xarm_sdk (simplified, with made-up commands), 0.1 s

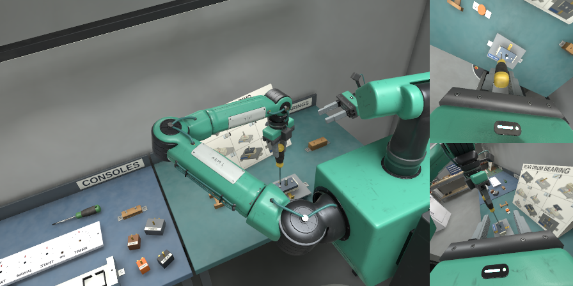R 485 -133 301, 19 94 -28, 96 -23 -13, 55. L 454 75 245, -4 -2 -100, 32 -95 0, 29. Base. Camera -304 523 1074, 73 -21 -66, -37 -92 -12
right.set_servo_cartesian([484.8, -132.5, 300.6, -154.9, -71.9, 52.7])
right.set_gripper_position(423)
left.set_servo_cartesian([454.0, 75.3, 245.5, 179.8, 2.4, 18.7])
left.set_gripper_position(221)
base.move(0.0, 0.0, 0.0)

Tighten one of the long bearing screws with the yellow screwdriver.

right.set_servo_cartesian([484.7, -132.6, 300.6, -155.2, -72.0, 52.9])
left.set_servo_cartesian([453.8, 75.0, 243.8, 180.3, 1.9, 27.7])
left.set_gripper_position(0)
base.move(-0.1, 0.0, 0.0)
